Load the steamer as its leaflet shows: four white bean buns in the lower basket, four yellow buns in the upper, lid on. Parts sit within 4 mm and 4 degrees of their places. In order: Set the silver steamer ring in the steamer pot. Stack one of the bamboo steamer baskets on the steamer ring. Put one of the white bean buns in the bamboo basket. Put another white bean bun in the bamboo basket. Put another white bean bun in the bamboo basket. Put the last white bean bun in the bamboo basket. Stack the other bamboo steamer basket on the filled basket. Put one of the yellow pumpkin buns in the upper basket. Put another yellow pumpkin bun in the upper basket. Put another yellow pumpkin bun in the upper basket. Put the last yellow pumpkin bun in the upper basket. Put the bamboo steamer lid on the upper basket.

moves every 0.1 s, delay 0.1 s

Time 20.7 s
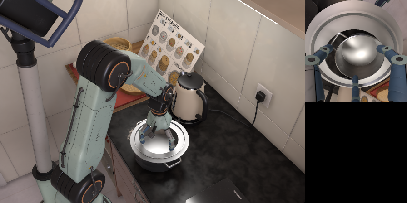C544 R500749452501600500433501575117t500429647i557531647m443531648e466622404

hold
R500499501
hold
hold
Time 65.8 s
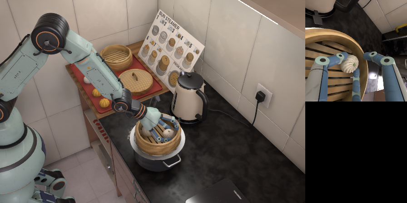C544 R514752462575566496529462412046t500468647i525514646m472517647e415640467

Rt500503499i498499499m504496498
Rt500505499i496498499m506495498
Rt500506499i495497499m508494498
Rt500505499m506495498
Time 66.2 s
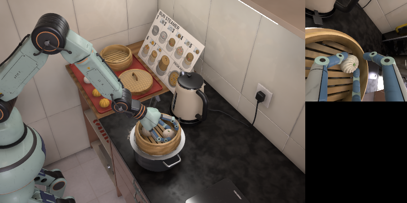C544 R514752462575566496529462412045t500468646i524514645m473517647e415640467

Rt500501499i501500500m501498499
Rt500498500i504503501m497500500
Rt500496500i507504501m495501500
Rt500496500m496502500
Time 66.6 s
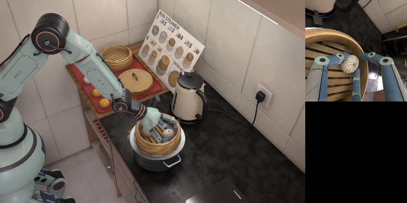C544 R514752462575566496529462412044t500468646i522513645m473517646e415640467

Ri504502500
Ri504502500m499501500
Ri504502500m499500500
Ri503502501
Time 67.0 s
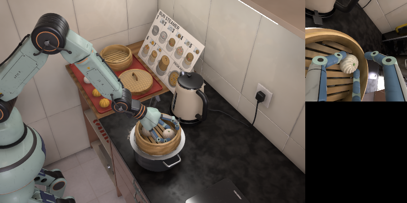C544 R514752462575566496529462412054t500464646i528516646m469519647e415640467

hold
hold
R498485501500499500500
R495470504
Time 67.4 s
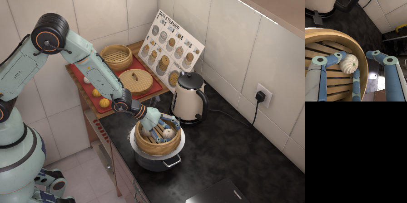C544 R513751462575566497529462412057t500463646i531518647m469519647e415640467

R487466513502498502500
R480469525503497504500
R474483533503496507500
R471496539503496509500i501500500
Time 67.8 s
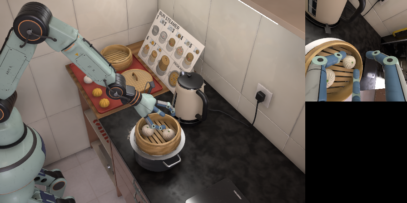C544 R507737470573568501534466412057t500464646i531518647m468519647e404631468

R469504542503496510500
R469507542503496510500
R470509542503496510500
R471509542503497510500
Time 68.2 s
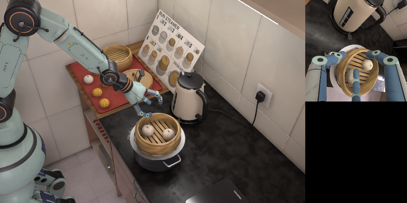C544 R493739488562578509543475413057t500464646i532518647m468519647e396627473

R472509542503497511500
R470510545503497511500
R469510546503497511500
R469509545502498511500
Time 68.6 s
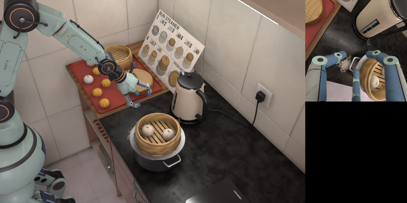C544 R481744506549586515550486414057t500464646i532518647m468519647e393626477

R469509545501498511500
R469510545501498511500
R470510544500498511500
R470509543499498510500
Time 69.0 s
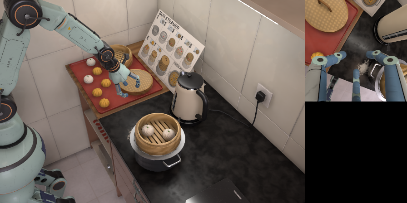C544 R467748526534592517553496416057t500464646i532518647m468519647e392627483

R470509543498498509500
R470509544498498508500
R469510544497497507500
R469509544496497507500
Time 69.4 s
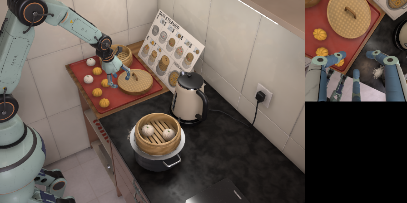C544 R453752545522596515556500417057t500464646i532518647m468519647e393630492

R470509542496498506500
R470510543496499505500
R470509543496499504500
R470509544497499503500
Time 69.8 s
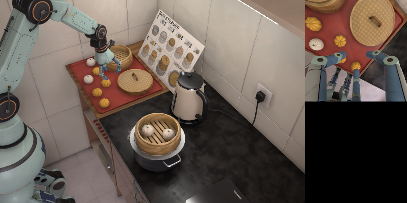C544 R440756564514599508559499419057t500464646i532518647m468519647e392636504

R470509543498499503500
R469509543498499503500
R469509543498500503500
R469510543499500503500
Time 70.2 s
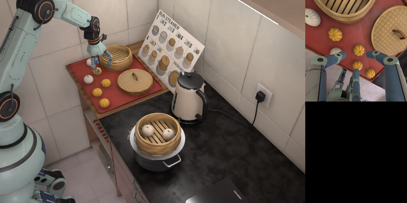C544 R426760583509599504560498420057t500464646i532518647m468519647e390643517

R470510542500500503500
R470509542500500503500
R470510541501500503500
R472512539502500503500
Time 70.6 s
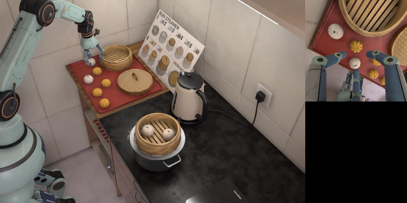C544 R413764602505600503559499420057t500464646i532518647m468519647e386654529

R477515532
R483517524501500502500
R490513514
hold
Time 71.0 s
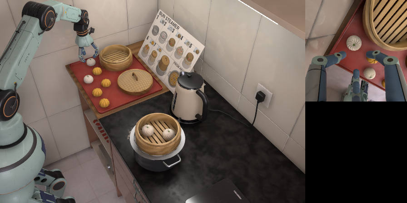C544 R404771614502600503559502420057t500464646i532518647m468519647e382665538

hold
hold
R500500500
hold
hold
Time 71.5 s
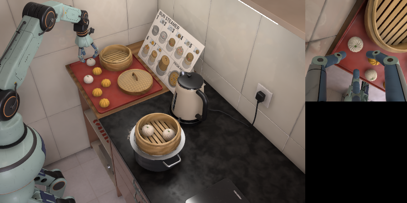C544 R403772615501600504559503420057t500464646i532518647m468519647e382666539

R500510501t500496500i503502500m496501500
R499519503
R500522503499500500500
R500521502m499501500
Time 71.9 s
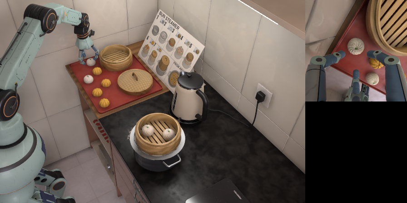C544 R403777616501600504559502420063t500460646i534519647m466519647e382669540

R500517501
R500513500
R500507500
hold
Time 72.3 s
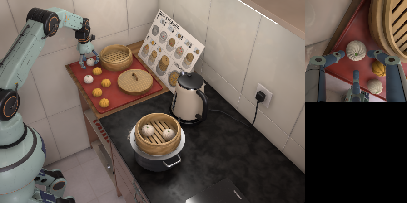C544 R403784616501600503559502420064t500460646i535520647m465520647e383674543

hold
hold
Rt500512500i489494500m510494500
hold
Rt500512500i489494500m510494500
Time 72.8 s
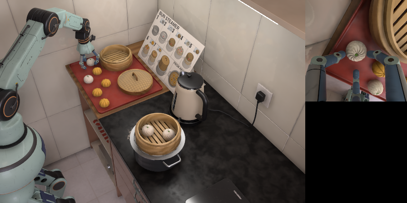C544 R403784616501600503559502420055t500465647i531518647m469518647e383674543

Rt500501500i498498499m502499500
Rt500504498i495494497m502499498
Rt500507497i490491495m506497497
Rt500509496i489491495m508495496
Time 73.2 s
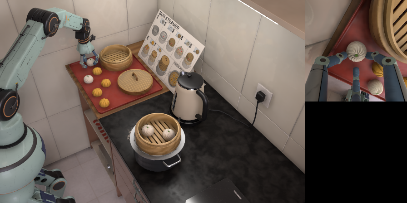C544 R403784616501600503559502420046t500468647i528518647m475514646e383674543

Rt500509497i490491496
Rt500510497i491490496m505497498
Rm502499500
Ri492489497
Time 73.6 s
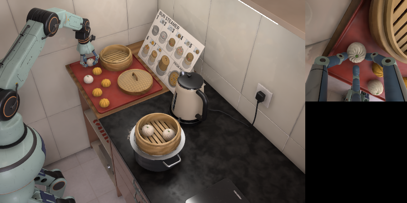C544 R403784616501600503559502420038t500470646i525518646m483510642e383674543

hold
hold
R503487496501499500500
R507473490
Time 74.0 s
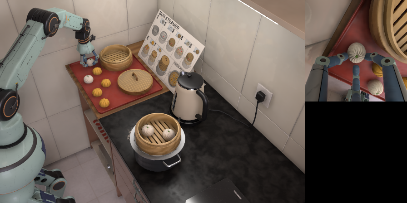C544 R403784616501600503560502420036t500471646i524517646m483510643e383674543

R514470478
R522476468499499501500
R527481463
R529486460498499501500i494490497
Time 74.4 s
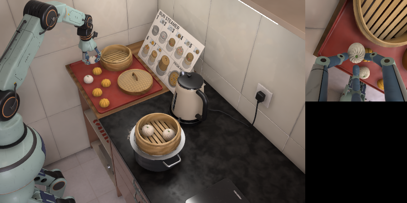C544 R411772605501600504561503421035t500471646i524516646m483510643e385662535

R529488458
R529489457498499500500
R529489458499498500500
R530489459
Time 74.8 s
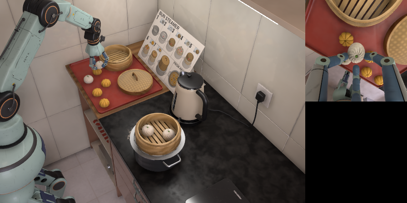C544 R423767586500600503562502422035t500471646i524515646m483510643e391652524

R530489458499499500500
R529489458499498500500
R529489458
R529489457500499500500
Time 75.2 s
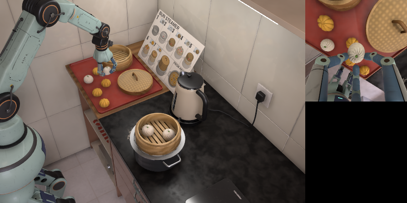C544 R436762568500600503564502423035t500471646i524515646m483510643e396644513

R529490458500499500500
R529490458499498500500
R529489459
R528489459500499500500
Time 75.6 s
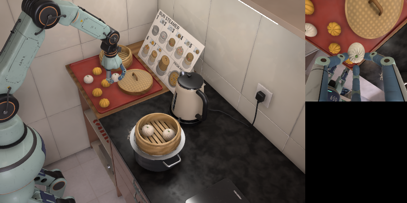C544 R449757549500600503566502425035t500471646i524515646m483510643e399639502

R529489458500499500500
R529489458499499500500
R530489458499498500500
R530489458
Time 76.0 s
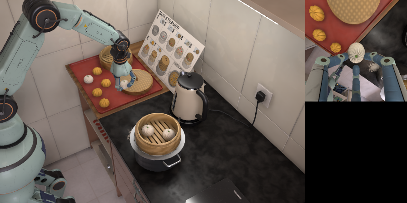C544 R462752530500600503567503426035t500471646i524515646m483510643e402636493

R529489458500499499500
R529489458500499499500
R529489458499499500500
R529490459499498500500i494490497
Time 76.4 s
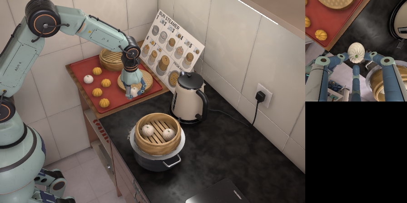C544 R474747512500600504568503427035t500471646i525515646m483510643e406635485

R529490458
R529489458500499500500
R529489459500499500500
R529490459500499499500
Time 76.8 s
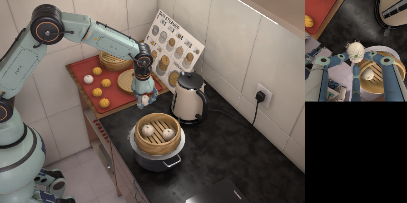C544 R487742493500600504570503429035t500471646i525514646m483510643e411637477

R528491460500499498500
R525493463
R522499468500499499500
R518504475
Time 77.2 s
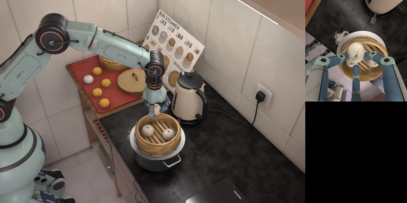C544 R499739475501600504571502430035t500471646i525514646m483510643e417641470

R510504487i492492496
R503501496
hold
hold
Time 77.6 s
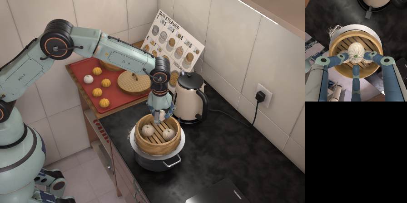C544 R502740470502600504572502430035t500471646i525514646m483510643e421645467

R500500500
hold
hold
R500509500
R500517500
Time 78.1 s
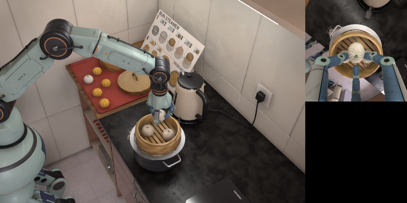C544 R503741470502600504572502430035t500471646i525514646m483510643e420645467

R500521500500500501500
R500521500
R500519500
R500516500
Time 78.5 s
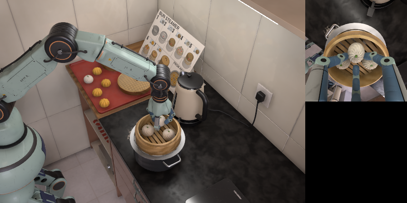C544 R502750470501600504571502430035t500471646i525514646m483510643e423648467

R500512500
R500510500
R500506500
hold
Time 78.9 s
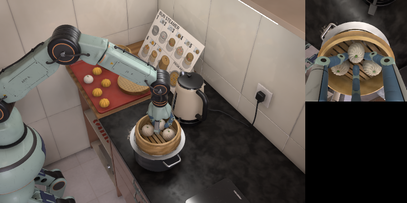C544 R502755470501600504571502430035t500471646i525514646m483510643e425650467

hold
Rt500494500i503502500
Ri502501499
Ri502501499
Rt500496500i503502500
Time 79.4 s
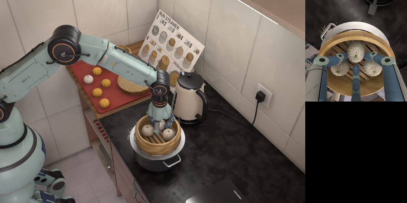C544 R502755470501600504571502430039t500467646i526515646m483510643e425650467

Rt500499500i504502500
Ri505503501
Rt500501500i504502501
Rt500501500
